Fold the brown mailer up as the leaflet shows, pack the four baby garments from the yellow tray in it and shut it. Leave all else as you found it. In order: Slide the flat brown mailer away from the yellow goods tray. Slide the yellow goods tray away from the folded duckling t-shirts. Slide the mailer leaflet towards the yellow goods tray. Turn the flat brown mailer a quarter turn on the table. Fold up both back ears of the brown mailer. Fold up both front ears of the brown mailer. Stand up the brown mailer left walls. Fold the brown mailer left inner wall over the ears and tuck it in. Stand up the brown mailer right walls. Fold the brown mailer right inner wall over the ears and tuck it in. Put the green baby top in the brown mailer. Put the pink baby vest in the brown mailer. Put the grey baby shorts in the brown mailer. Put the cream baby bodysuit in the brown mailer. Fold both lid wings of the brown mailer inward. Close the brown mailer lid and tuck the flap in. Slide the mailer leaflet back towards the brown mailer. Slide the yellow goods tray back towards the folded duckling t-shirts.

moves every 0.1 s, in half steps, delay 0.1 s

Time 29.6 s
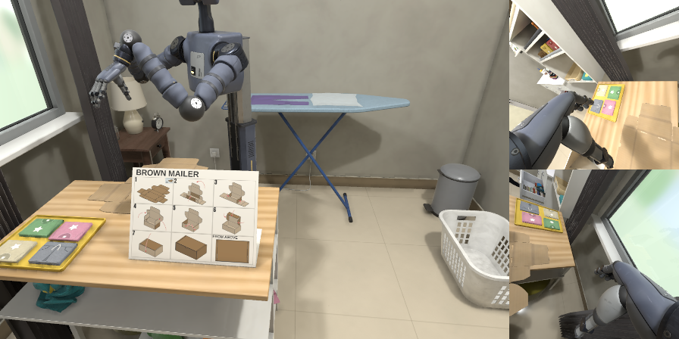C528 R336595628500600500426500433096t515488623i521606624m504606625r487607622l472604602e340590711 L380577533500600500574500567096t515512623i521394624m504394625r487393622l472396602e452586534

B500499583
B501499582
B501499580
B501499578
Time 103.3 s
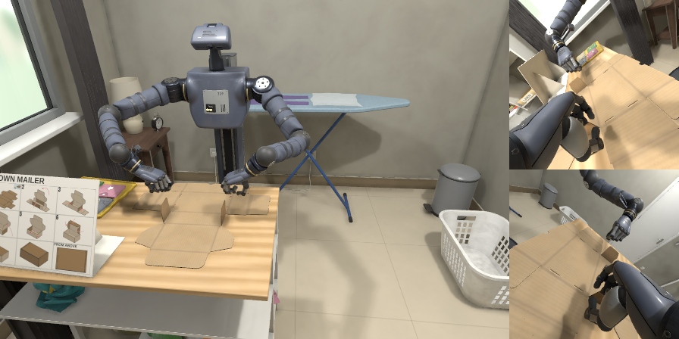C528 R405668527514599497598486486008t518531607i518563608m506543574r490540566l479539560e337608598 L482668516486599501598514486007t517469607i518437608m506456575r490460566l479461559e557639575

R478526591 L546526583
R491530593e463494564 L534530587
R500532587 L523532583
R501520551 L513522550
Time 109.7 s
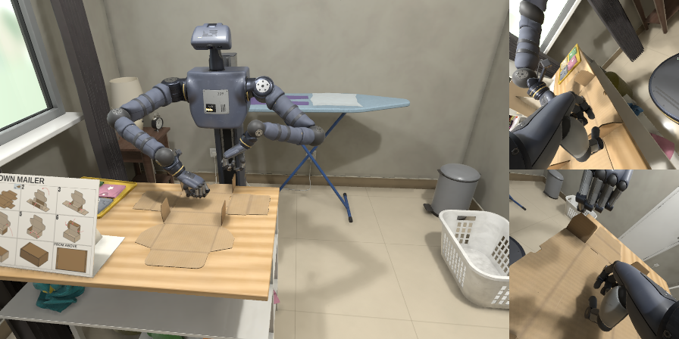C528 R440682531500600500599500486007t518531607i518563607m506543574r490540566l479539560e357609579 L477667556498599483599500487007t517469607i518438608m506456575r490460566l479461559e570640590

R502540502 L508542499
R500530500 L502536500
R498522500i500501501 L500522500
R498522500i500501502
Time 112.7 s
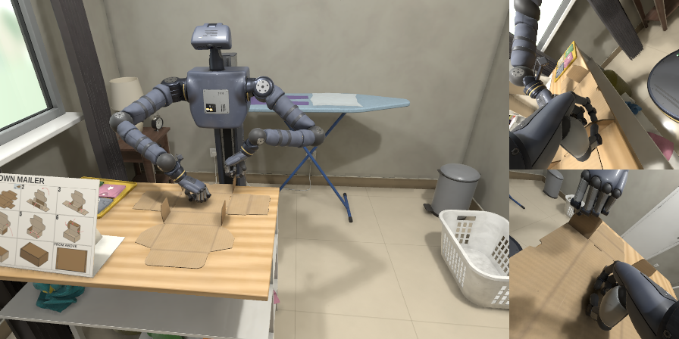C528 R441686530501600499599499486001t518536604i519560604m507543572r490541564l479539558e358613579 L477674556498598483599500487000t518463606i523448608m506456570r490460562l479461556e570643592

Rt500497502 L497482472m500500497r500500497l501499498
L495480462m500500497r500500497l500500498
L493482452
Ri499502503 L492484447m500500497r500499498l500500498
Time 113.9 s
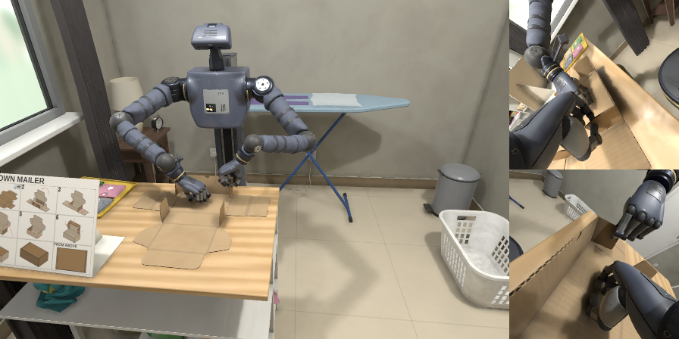C528 R440686530501600499599498486002t518535604i519560605m507544571r490541563l479539557e358613579 L473672530498599483599500486000t518463606i519449608m506455562r490458556l478458551e557643579

L500512488
Rm500500501l500500501 L503488514
Rr500500501 L504474536
L506474546
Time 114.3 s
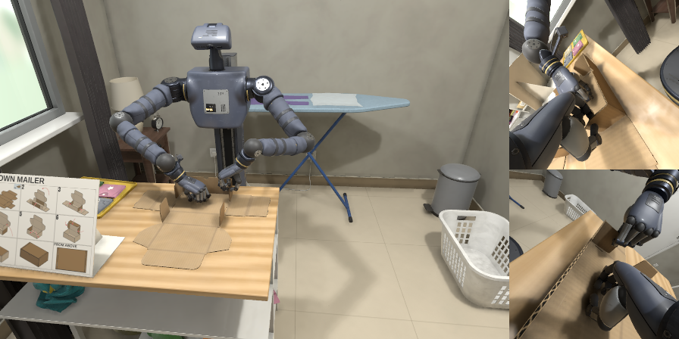C528 R440686530501600499599498486002t518535604i519560605m507544571r490541563l479539557e358613579 L473672530498598483599500486000t518463606i519449608m506455562r490458556l478458551e558643580

L507482548
L506488546
L504494534
L501498514
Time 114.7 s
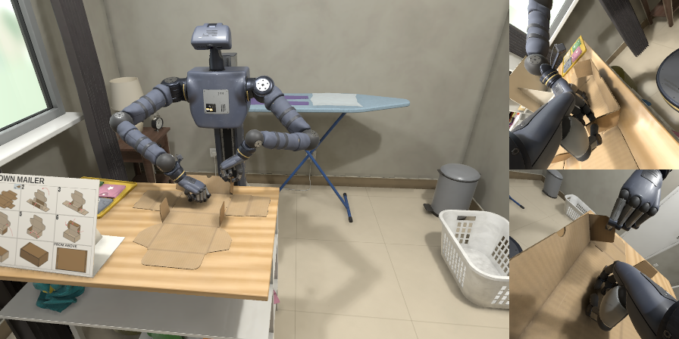C528 R440686530501600499599498486002t518535604i519560605m507544571r490541564l478539558e358613579 L475669541498598483599500486000t518463606i519449608m506455562r490458556l478458551e563642583

Rt500497502 L500498502
hold
hold
hold
Lt500496498i501505497
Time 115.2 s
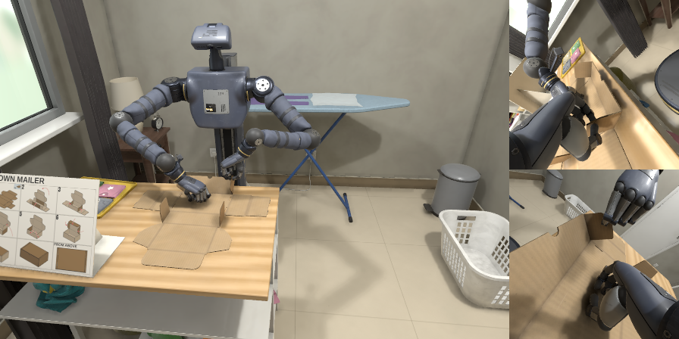C528 R440686530501600499599498486002t518535604i519560605m507544571r490541564l478539558e358613579 L475668542498598483599500486000t518463606i519449608m506455562r490458556l478458551e564642584

Lt500500499i500501500
Lt500502500i500499500
Lt500503500i500497500
Lt500504500i499496500
Lt500507501i499490499m500501503r500501502l500501501
L498502498t500504500m500502507r500503503l501502505
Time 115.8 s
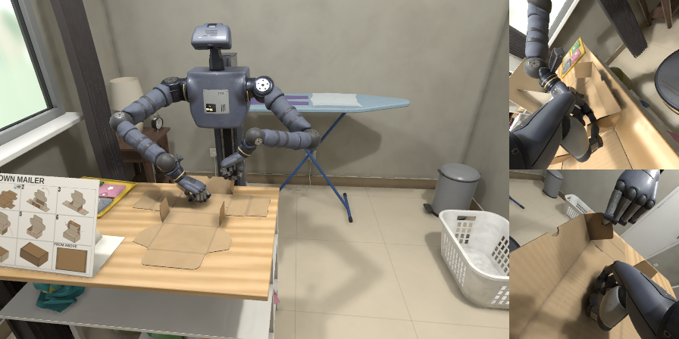C528 R440686530501600499599498486002t518535604i519560605m507544571r490541564l478539558e358613579 L475668542498598483599500487004t518468606i518443608m506455563r490458556l478458551e564642584

Lt500501500i499494500m500501509r500501506l500501504
L500502498r500501504l501502504
Lt500499500m500500505r500500503l500501504
L508482490502500502500m500500502r500500502l501501504
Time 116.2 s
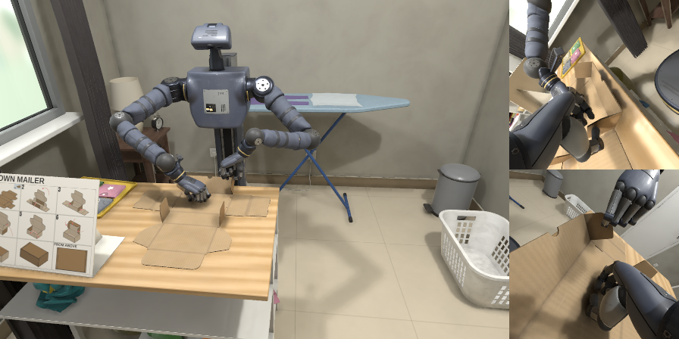C528 R440686530501600499599498486002t518535604i519560605m507544571r490541564l478539558e358613579 L475668542498599483599500486007t518469606i518437608m507457572r490460562l479461556e563642583

L520448478505500503500m500500502r500500502l500500503
L545442467509500506500r500500502
L574470462516502509500r500500502
L596502458520502511500r500500502
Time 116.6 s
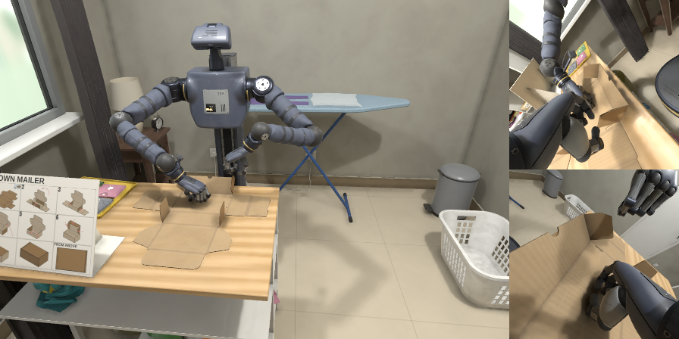C528 R440686530502600499599498486002t518535604i519560605m507544571r490541564l478539558e358613579 L482659537494599488599504486007t518469606i518437608m507457574r490460564l478461559e566638582

Rr500500499l501500499 L598522456520502511500
Rm500500499 L589538455516500507500
L579554455509500504500
L571566456504500501500
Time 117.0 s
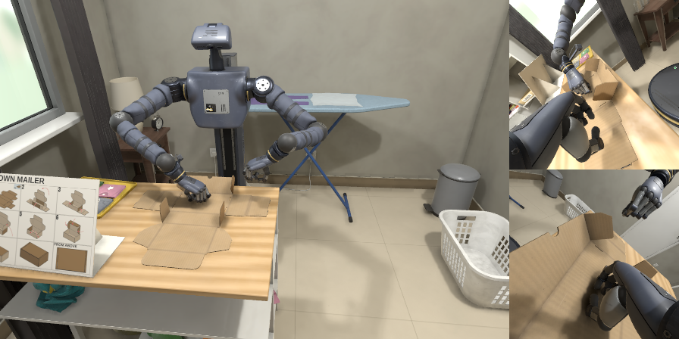C528 R440686530501600499599498486002t518535604i519560605m507544571r491540563l479539557e358613579 L502665528487599501598513487007t518469606i518437608m507457574r490460566l478461559e571635586

L563574458
L545560467
L519530484
hold
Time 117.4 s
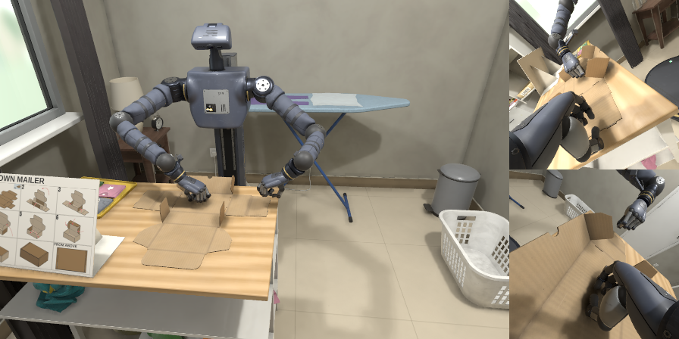C528 R440686530501600499599499486002t518535604i519560605m507544570r491540563l479539557e358613579 L514678521486599502598514487007t518469606i518437608m507457574r490460566l478461559e570637586

hold
Rm500500501 L500500500500500500500
hold
L499512492500502500500
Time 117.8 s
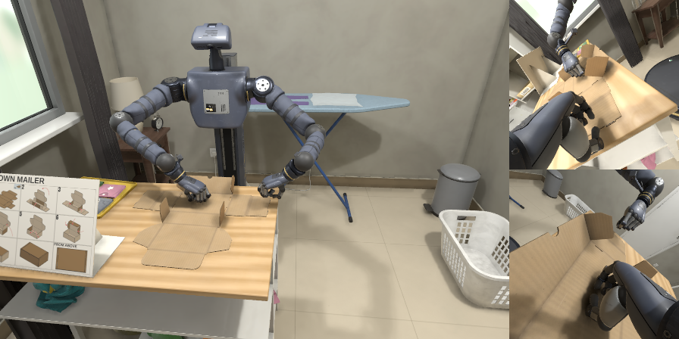C528 R440686530501600499599499486002t518535604i519560605m507544571r491540563l479539557e358613579 L514678521486599502598514487007t518469606i518437608m507457574r490460566l478461559e570637586

L496534480500506500500
L492546481500506500500
L488542490
L487530498
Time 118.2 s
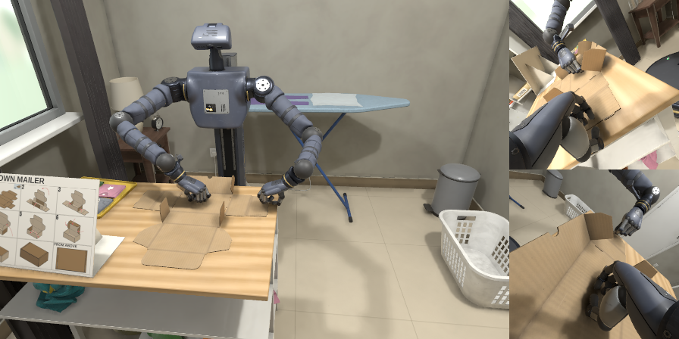C528 R440686530501600499599498486002t518535604i519560605m507544571r491540563l479539557e358613579 L513685518486599502598514483007t518469606i518437608m507457574r490460566l478461559e566639584

L484514501
L480512504
Rt500498502 L480510504i500498501
Rm500500499 L484506503t500501502
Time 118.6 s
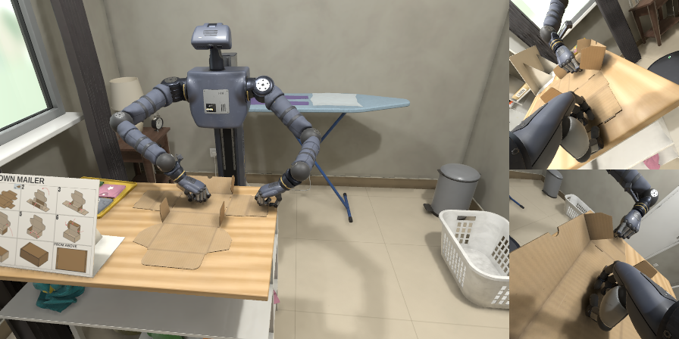C528 R440686530501600499599498486002t518535604i519560605m507544571r491540563l479539557e358613579 L510686518486599502598514484006t518469605i518439607m507457574r490460566l478461559e564641583

L488498502
L490490502
L490484502
Rm499500501r499500501l500500501 L488476500t500498499
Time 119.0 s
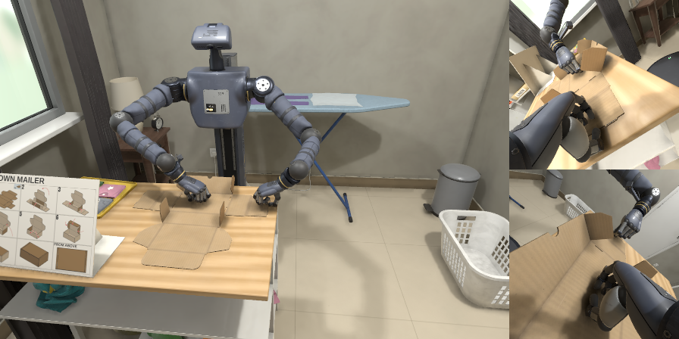C528 R440686530501600499599499486002t518534604i519560605m507544570r491540563l479539557e358613579 L509684519487599502598514484009t517471609i518437608m507457574r490460566l478461559e565640583

Rt500497502 L486470501t500497498
L482468501t500496497
Rm500500501r500500501 L474466503t500495496
Ri499503503 L466464504t500494496e500488490
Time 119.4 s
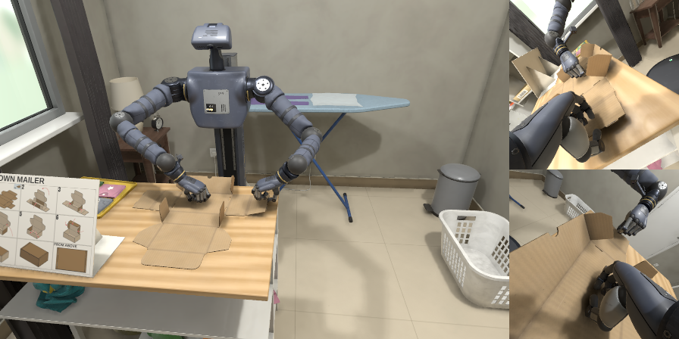C528 R440686530501600499599499486003t517533604i519559604m506544571r490540564l479539558e358613579 L507678519487599502598514484011t518473608i518437608m507457574r490460566l478461559e565639582

Rm500500501l500500501 L461466507t499493496
Rm500500501 L453472509t499493497
L445480508503502504500t500492497
L439490509503502508500t500493498
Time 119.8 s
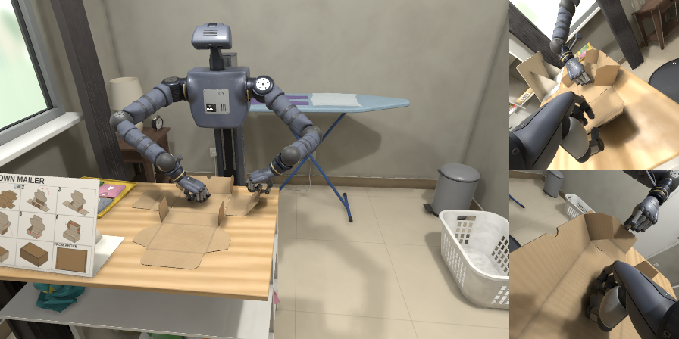C528 R440686530501600499599499486003t517533604i519559604m506543572r490540565l478539559e358613579 L499670520486599502598514483007t517468603i518437608m507457574r490460566l478461559e564637580

L441502509504500513500
L447510508506500519500t500499502
Rt500499502 L450516507506500521500t500503504
Rr500500499l501500499 L454528506504500522500t500506505
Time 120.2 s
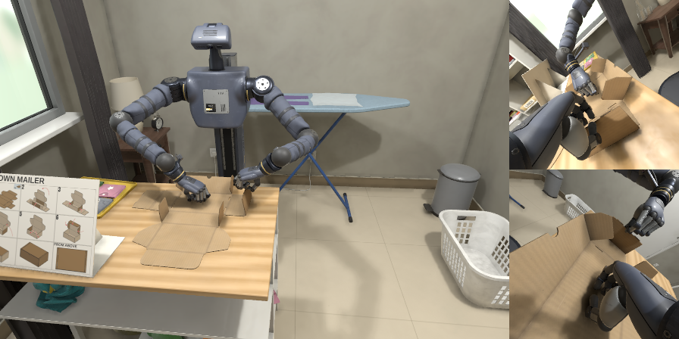C528 R440686530501600499599499486003t517533604i519559605m506543572r490540565l478539559e358613579 L488669522475597504595525483000t518461600i518437608m507457574r490460566l478461559e561640580

Rm500500499 L454540506504500522500t500507506
L466544504503500516500t500506505
L484548501
L498546498t500504503
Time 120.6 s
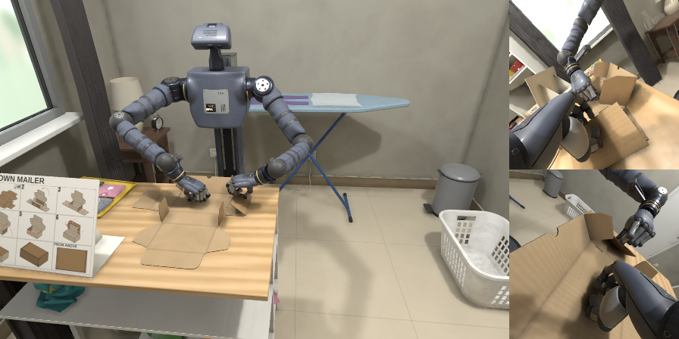C528 R440686530501600499599499486003t517534604i519559605m506543571r490540564l479539558e358613579 L479677524463593506591538484007t517468607i518436608m507457574r490460566l478461559e555647582

Rt500498502m500500501 L504542497i500502499
Rr500500501 L506534497i500505498
Rl500500501 L506524497t500507504i500507497
L508500499501500496500t500508503i500502500
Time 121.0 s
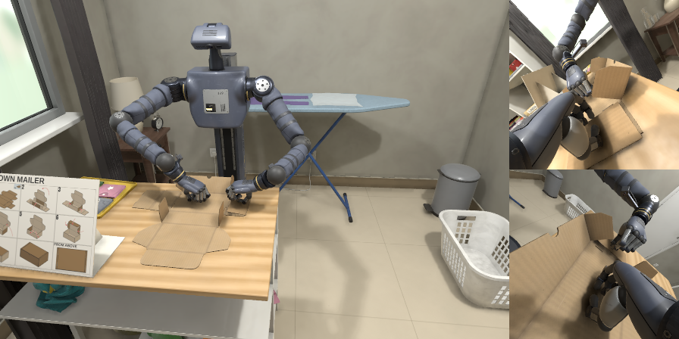C528 R440686530501600499599499486003t517534604i519559605m506543572r490540564l479539558e358613579 L479683524463593506591537484003t518465606i518437608m507457574r490460566l478461559e554649583

L516466497500500490500t500509503
Rt500499502 L525432493499500484500t500508502i500499500
Rr500500499l500500499 L535410492496500480500t500503500
L524420473496500478500t500497498e514446463
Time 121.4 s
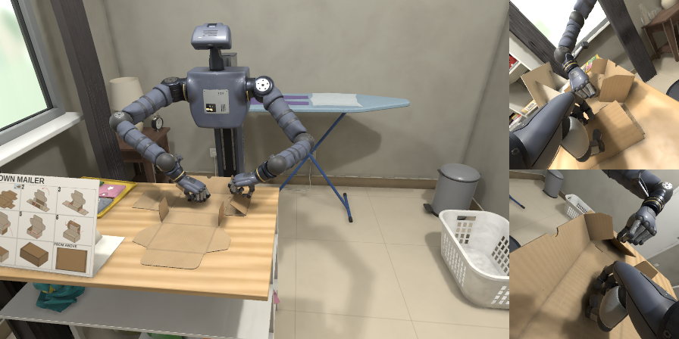C528 R440686530501600499599499486003t517533604i519559605m506543572r490540565l479539559e358613579 L484673523472596505595528484012t518474609i518438608m507457574r490460566l478461559e557645581

L499446441494500477500t500495497
Rt500498502 L472470422490500479500
L451488420487498484500
Rr500500501 L443498423484498489500
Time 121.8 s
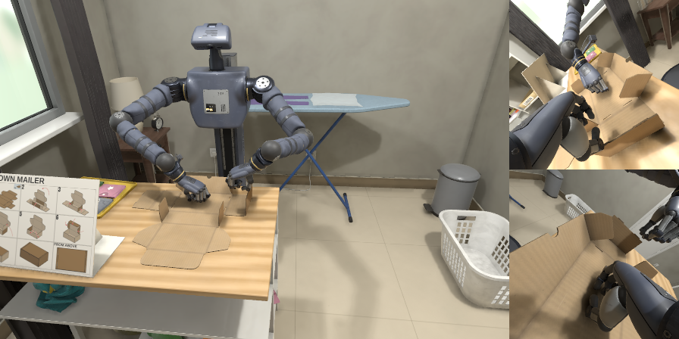C528 R440686530501600499599499486003t517533604i519559605m506543572r490540564l478539558e358613579 L481662508489599497598510483008t518469606i518437608m507457574r490460566l478461559e549634567

Rl501500501 L439502424482500491500
L440512430484500491500
Rm500500501 L445524435484498491500
L461526452487498494500
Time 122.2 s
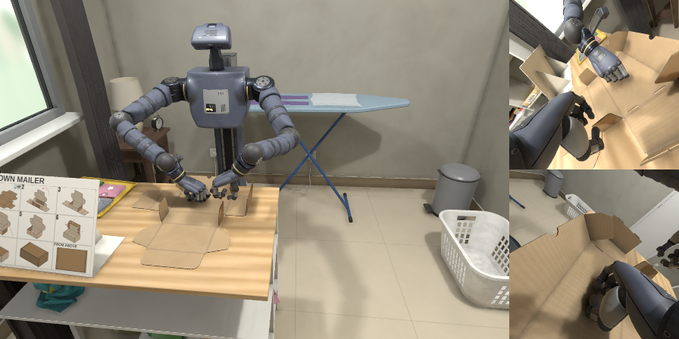C528 R440686530501600499599499486003t517533604i519559605m506543572r490540565l479539559e358613579 L469664493496599486599501483008t518469606i518437608m507457574r490460566l478461559e533629558

L484516477
hold
L502502498
hold
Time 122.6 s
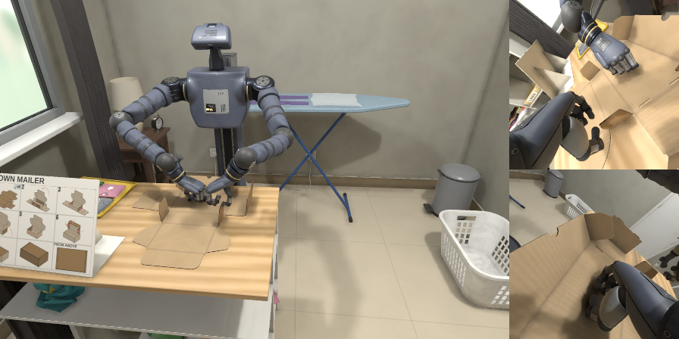C528 R440686530501600499599499486003t517533604i519559605m506543573r490540565l479539559e358613579 L466665490497598483599500483008t518469606i518437608m507457574r490460566l478461559e530629557

hold
hold
L500506498
hold
hold
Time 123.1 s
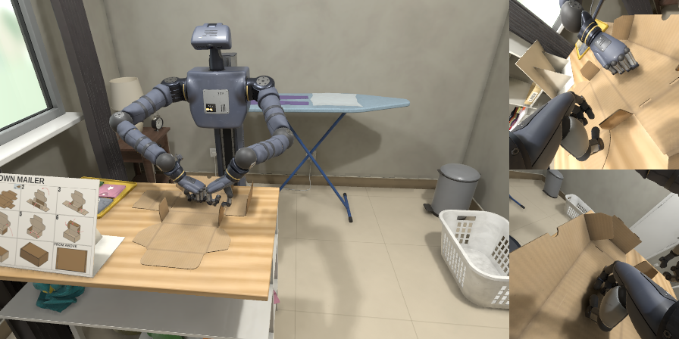C528 R440686530501600499599499486003t517533604i519559605m506543573r490540565l479539559e358613579 L466666490497598483599500483008t518469606i518437608m507457574r490460566l478461559e530629557

hold
L502520498
L503536495
L503542495
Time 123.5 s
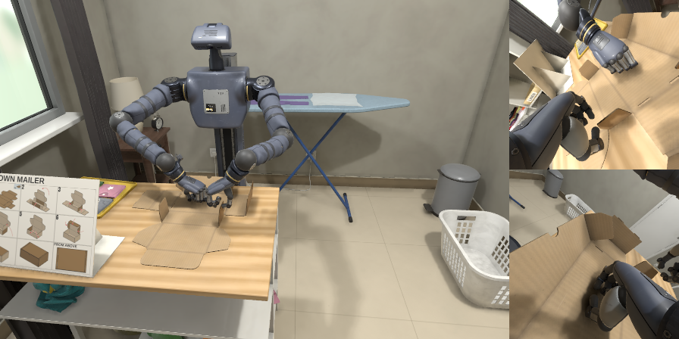C528 R440686530501600499599499486003t517533604i519559605m506543573r490540565l479539559e358613579 L467670490497598483599500483008t518469606i518437608m507457574r490460566l478461559e530631558

L499536496
L500524498
hold
hold
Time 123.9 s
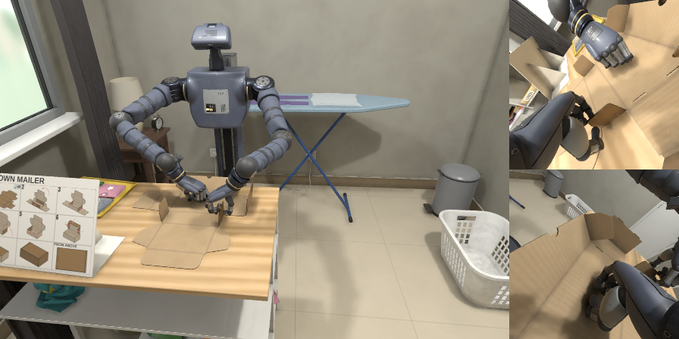C528 R440686530501600499599499486003t517533604i519559605m506543573r490540565l479539559e358613579 L467675490497598483599500483008t518469606i518437608m507457574r490460566l478461559e529632558

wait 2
Lt500498500i500504500
Lt500497500i501505500
Lt500497500i501505500
Lt500497500i501505500
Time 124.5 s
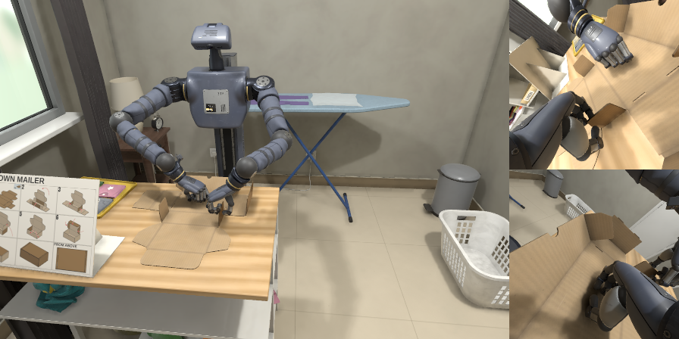C528 R440686530501600499599499486003t517533604i519559605m506543573r490540565l479539559e358613579 L467675490497598483599500483004t518467606i518441608m507457574r490460566l478461559e529632558

Lt500497500i500505500
Li500505500
Lt500497500i500505500
Lt500497500
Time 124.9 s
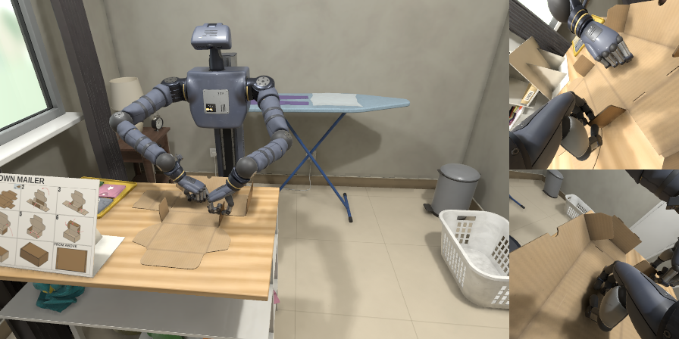C528 R440686530501600499599499486003t517533604i519559605m506543573r490540565l479539559e358613579 L467674490497598483599500483000t518464606i519446608m507457574r490460566l478461559e529632558

Lt500501499i500501499
Lt500498497i501504497m500500499r500500499
Lt501494496i502507495m500500497r500500497l501500497
Lt501491496i502508495
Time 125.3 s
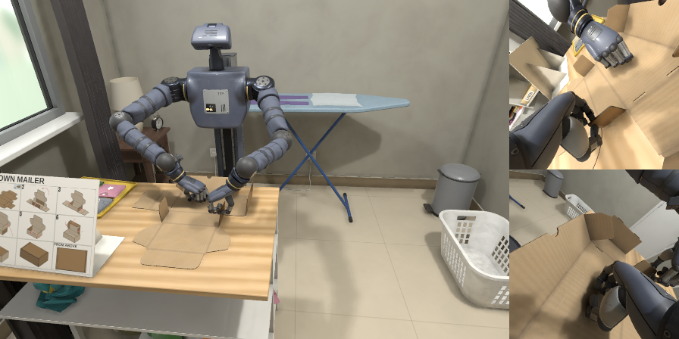C528 R440686530501600499599499486003t517533604i519559605m506543573r490540565l479539559e358613579 L467675490497598483599500483000t518464606i520448608m507457573r490460565l479461559e529632558

Lm500500497r500500497
Lt501491496i500509495m500500497r500500497l501499497
Li497509494m500500497
L498502498m500500497r500500497
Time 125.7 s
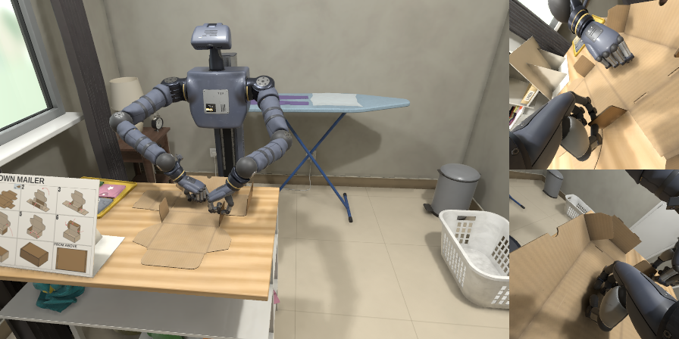C528 R440686530501600499599499486003t517534604i519559605m506543573r490540565l479539559e358613579 L466674490497598483599500483000t518463606i520448608m507457569r490460561l479460555e529632558

Rm500500499 L492500499m500500497r500500497l500500498
Rl500500499 L495496507498502500500
Rr500500499 L501488516496502501500m500500497r500499498l500500498
L506486523494500501500
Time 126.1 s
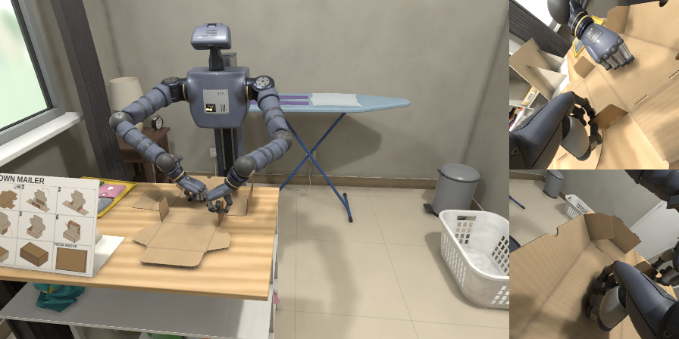C528 R440686530501600499599499486003t517534604i519559605m506543572r490540565l479539558e358613579 L466673491496598482598500483000t518462606i521448608m507457566r491460558l479460553e529633559

L507486527492500499500
L506486531492500499500m500499499r499499499l500499499
L504486536492500501500e544508518
L507490539492500501500t502491496i501510494m500499499r499499499
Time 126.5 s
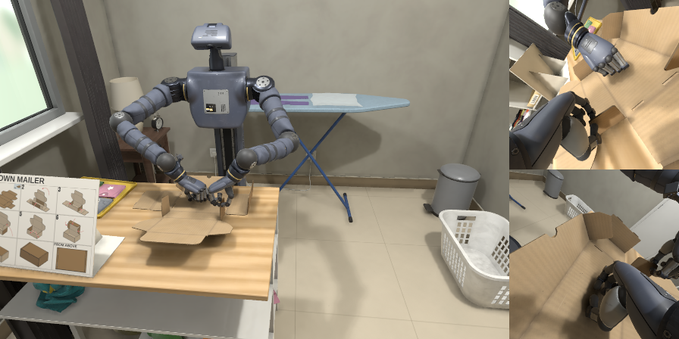C528 R440686531501600499599499487003t517534604i519559605m506543572r490540564l479539558e358613579 L467670497496597475599500483000t517462606i521448608m507456564r490459557l479459551e537636562

Rt500499502 L508494545492502501500
L507500548492502501500
L507508548492500501500r500498499l500499500
L509516547490500502500
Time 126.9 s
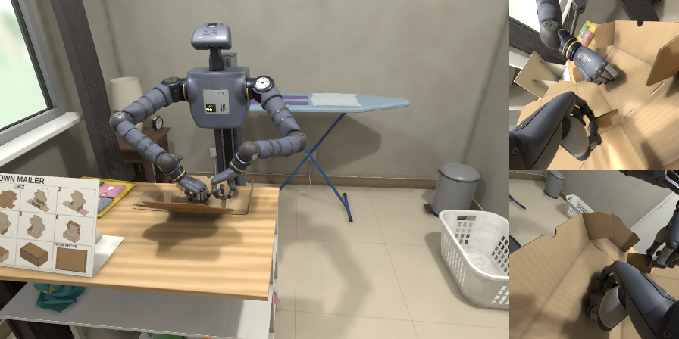C528 R440686531501600499599499487002t517534604i519560605m506543572r490540564l479539558e358613579 L468668507495594467599500483000t517462606i519449609m507455563r490458556l478459551e548639569

Rt500498502 L508524545492500501500
L507530539492500501500
L506532533492502501500
Rt500497502r500500501 L507536527496502501500
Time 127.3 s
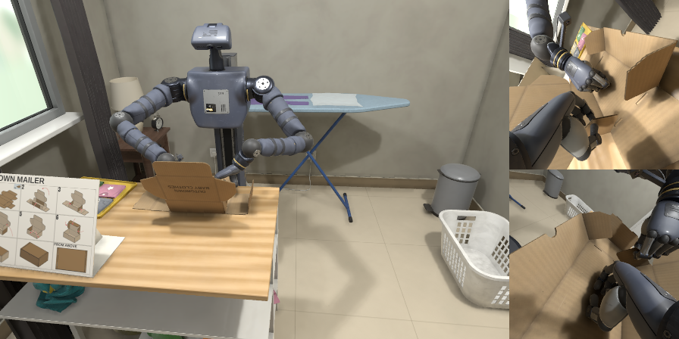C528 R440686531501600499599499487002t517534604i519560605m506543572r490540564l479539558e358613579 L470671515493591460599500483000t518463606i519449608m507455563r490457556l478458551e555642576

Rm500500501l500500501 L506536521498500500500
L504530509
Rt500498502 L502524500
Rt500499502i499502503m500500499r500500499l500500499
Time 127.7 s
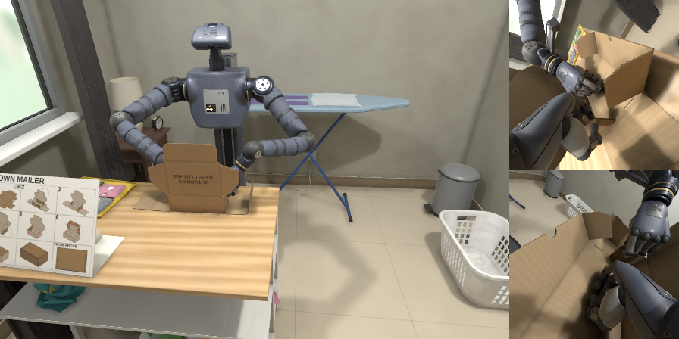C528 R440686531501600499599499487002t517534604i519560605m506543573r490540565l479539559e358613579 L470674519492590458598501483000t518463606i519449608m507455563r490457556l478458551e558644580

Rm500500498r500501498
Rl500501498
Rm500500498
R494512499
R494474499t500498502m500501500l501500500e492474499
R494430499m500500501r500499501l501499501e486446499
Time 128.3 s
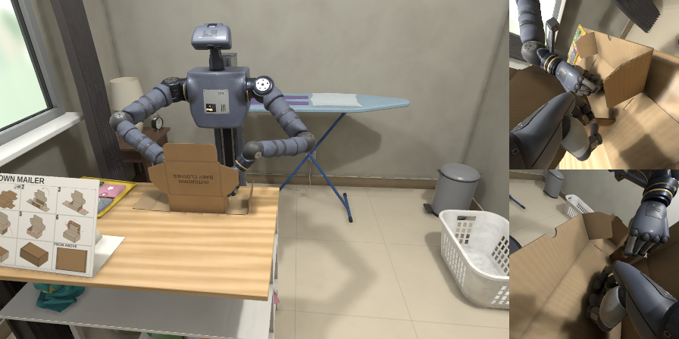C528 R440684531500600500599499486004t517533605i518561607m506543570r490541563l478540557e357611579 L470675519492591458598501483000t518463606i519449608m507455563r490457556l478458551e558644580

R496398501t501498501i500502501m500500502r500500502l500500502e477438506
R492394510498500498500m500500502l500500502e472446513
R471404521493500493500t500499500i500501500m500500502r500500502l500500502e450460536
R451416533490498488500m500500502e428470560
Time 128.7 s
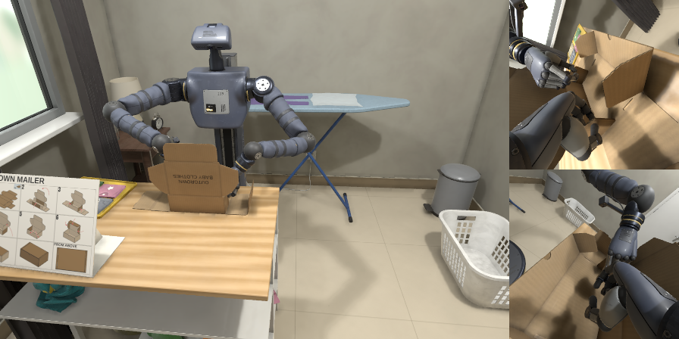C528 R437662534503600496599497486007t518532606i518563608m506543572r490541565l479540559e350599583 L470675519492591458598501483000t518463606i519449608m507455563r490457556l478458551e558644580

R435430546487498482500m500500502e414486585
R427442554484498479500e410502606
R423450555482498477500e418506617
R428456552482496479500
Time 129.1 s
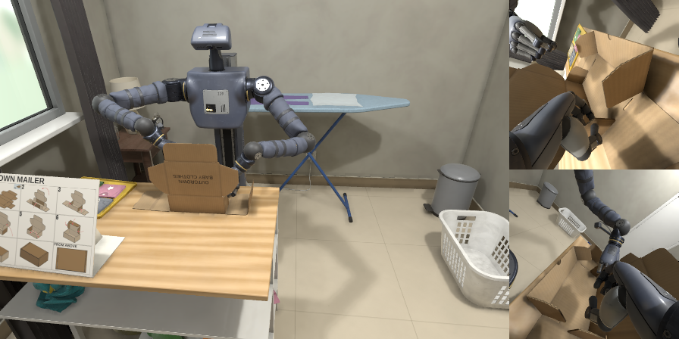C528 R422648544518597483597480489007t517532606i518563608m506543574r490541566l479539559e331598605 L470675519492591458598501483000t518463606i519449608m507455563r490457556l478458551e558644580

R455474533490498488500
R485492509
hold
hold
